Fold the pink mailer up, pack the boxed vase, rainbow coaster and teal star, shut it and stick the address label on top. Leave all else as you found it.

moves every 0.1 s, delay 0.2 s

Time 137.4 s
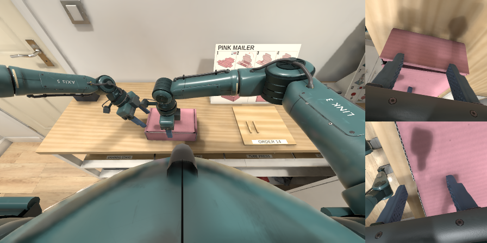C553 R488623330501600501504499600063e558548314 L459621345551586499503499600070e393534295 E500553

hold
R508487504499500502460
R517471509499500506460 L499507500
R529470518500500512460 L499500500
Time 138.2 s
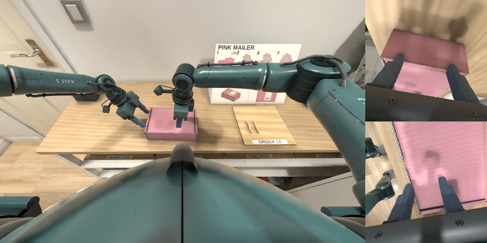C553 R501612337482598501503500600031e583545309 L459619344549587499503499600061e392531293 E500553

R538489525500500518500 L493470488510497512500e486482482
R525493517500500511500 L493472488509497512500e488489484
R509498506501500504500 L492471489509497512500e488488484
L491472488509497511500e493486487
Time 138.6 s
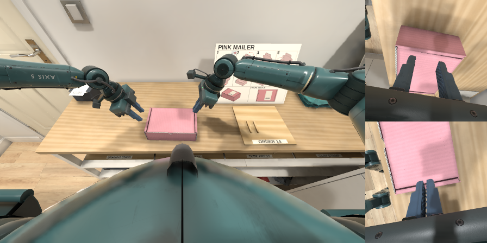C553 R518607348458591501504500600000e600548301 L456606339534593513500486599034e385524286 E500553

L493474489508497510500e492492488
L496484493505498507500e496499494
hold
hold
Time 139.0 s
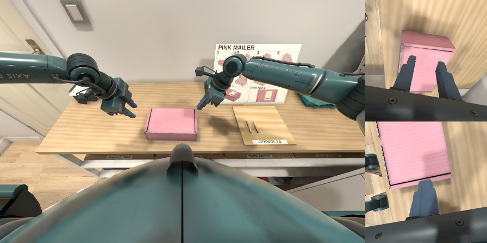C553 R519607348457590502503500600000e600548301 L453595335519595526498473596034e382521281 E500553

L500500501
hold
L500501501500499499500
L500502504500495497500
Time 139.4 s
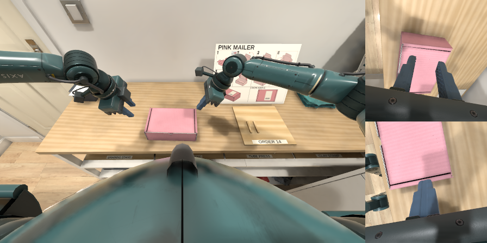C553 R518607348457590502503500600000e600548301 L453594335518595527498473596034e383521281 E500553

L500503509500490494500
L499505515500486491500
L498507520499481488500
L496508524499477485500
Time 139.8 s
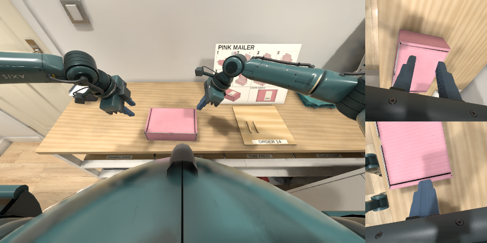C553 R518607348457590502503500600000e600548301 L453595337521593529487473596034e382523281 E500553

L493509528499472483500e497511499
L489510532498468480500e498510499
L484512535498465477500
L477514537498463476500
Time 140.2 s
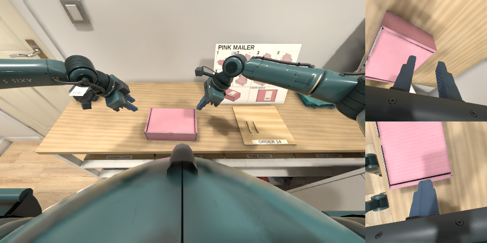C553 R518608348457590502503500600000e600549301 L450599348529588537449482584034e381527281 E500553

L470514538498462475500
L463514537498461473500e494516493
L455516535499460471500e494515494
L449516532500460470500e495515492
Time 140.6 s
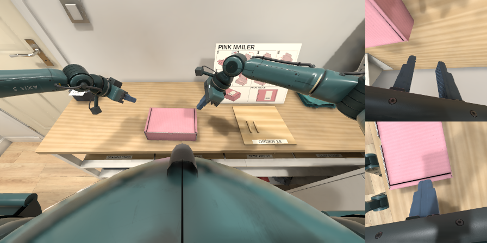C553 R518607348457590502503500600000e600548301 L440604364535578552411511545034e379534279 E500553

L443516527500461471500e495517491
L439515522501463471500e496517490
L435513516503466471500e496515490
L434512510504469473500
